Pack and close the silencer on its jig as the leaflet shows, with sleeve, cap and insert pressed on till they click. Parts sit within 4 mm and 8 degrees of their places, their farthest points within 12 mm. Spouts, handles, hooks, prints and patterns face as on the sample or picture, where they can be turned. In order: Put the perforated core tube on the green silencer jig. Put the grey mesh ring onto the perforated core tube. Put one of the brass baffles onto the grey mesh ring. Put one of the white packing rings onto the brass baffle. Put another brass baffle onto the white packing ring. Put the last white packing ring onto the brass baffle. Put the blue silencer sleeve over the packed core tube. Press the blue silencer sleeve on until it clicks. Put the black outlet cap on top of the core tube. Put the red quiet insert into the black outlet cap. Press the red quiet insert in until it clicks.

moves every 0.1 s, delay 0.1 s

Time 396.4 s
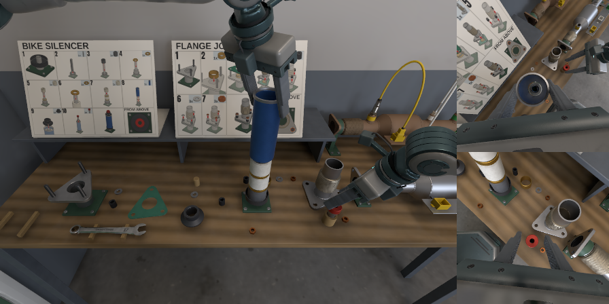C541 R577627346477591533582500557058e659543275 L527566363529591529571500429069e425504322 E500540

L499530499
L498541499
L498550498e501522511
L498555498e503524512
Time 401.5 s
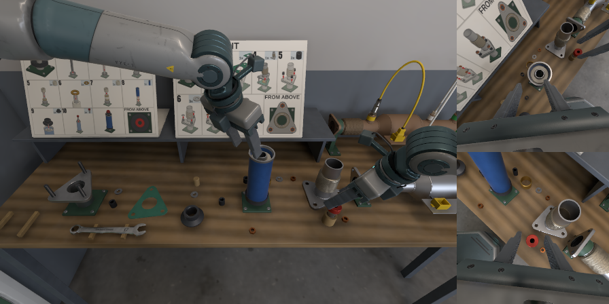C540 R577626346477591534582500557058e659543276 L514594360529591529571500429065e412515325 E500540

L451546484
L453549484e460530492
L455551485e463531491
L457553485e466534491
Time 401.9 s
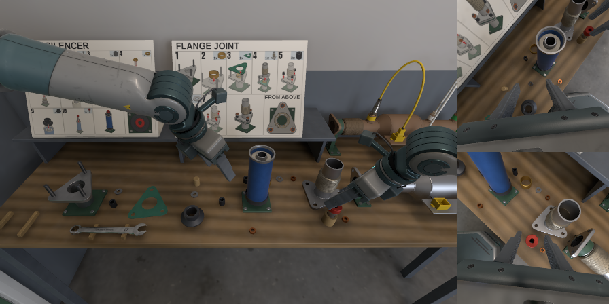C541 R577627346477591533582500557058e659543275 L497609354529591529571500429067e396524321 E500540

L460553487e468537491
L464551488e471537491
L471544490e479532493
L479534492
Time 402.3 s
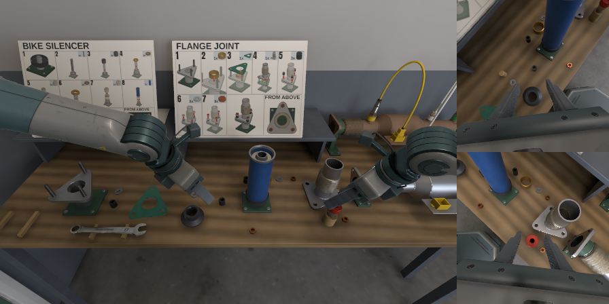C541 R577627346477591533582500557058e659543275 L482629350529591529571500429067e383539317 E500540

L489520495
hold
hold
hold
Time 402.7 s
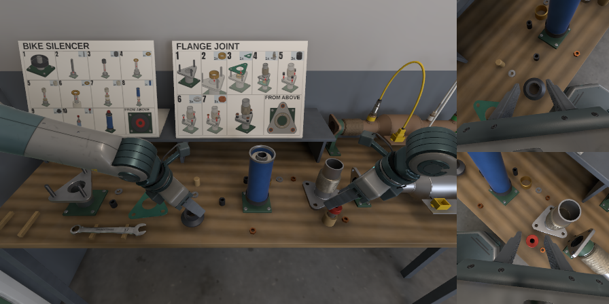C541 R577627346477591533582500557058e659543275 L478636348529591529571500429067e381543317 E500540

hold
hold
hold
L500499500
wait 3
L500509499
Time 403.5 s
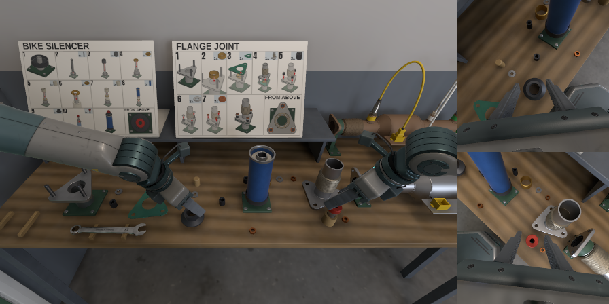C541 R577627346477591533582500557058e659543275 L478636349529591529571500429067e381543317 E500540

L500518498
L500522498
L499518499
L499510499
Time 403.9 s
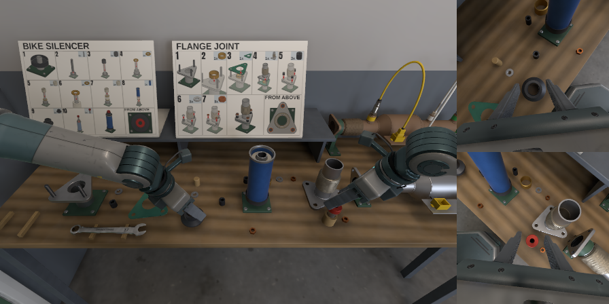C541 R577627346477591533582500557058e659543275 L478642348529591529570500429067e381546318 E500540

L499504499
hold
L499499499500500500460
L499499499500500500460
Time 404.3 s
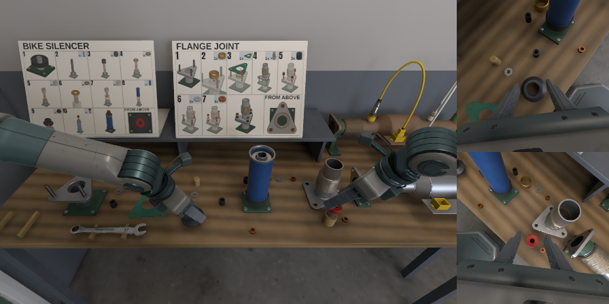C541 R577627346477591533582500557058e659543275 L478643348529591529571500429067e381549318 E500540

L499499499500500500460
L500499499500500500490
L500499499500500500490
L500499499500500500490
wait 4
L501486500e502488500
L503472501e503478499
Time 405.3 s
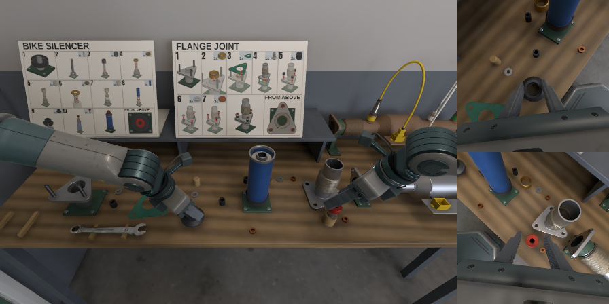C541 R577627346477591533582500557058e659543275 L478643348529591528571500429044e381549318 E500540

L508455502e507465499
L512446502e507461498
L516439504e513459499
L519437505e516459499
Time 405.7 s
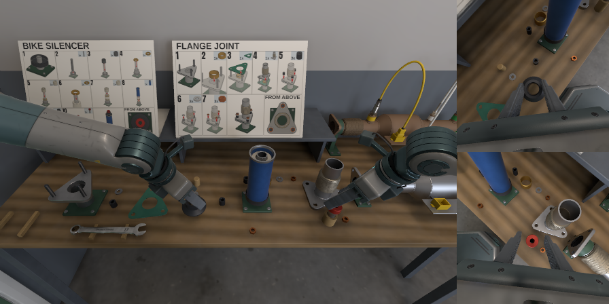C541 R577627346477591533582500557058e659543275 L482626349529591529571500429044e384535317 E500540

L523436506e519460500
L526438507e522461500
L530440507e526463502
L533442509e529466503
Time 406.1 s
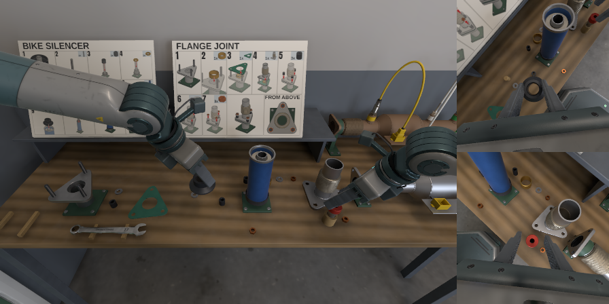C541 R577627346477591533582500557058e659543275 L489608352529592528571500429044e388525317 E500540

L538445510e535470506
L542450512e540473508
L548458514e546478511
L553465515e551483513
